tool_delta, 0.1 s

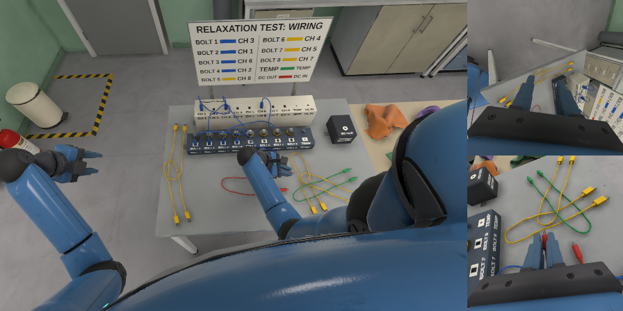R 220 831 399, 77 64 5, -2 9 -100, 11. L -435 623 330, 15 86 49, 27 -51 82, 40. Base. Head -21 60. Camera 1747, 0 87 50, 100 0 0

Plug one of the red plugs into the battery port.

R539470515492483531489 L500501500500500500500 B500500500 E501500
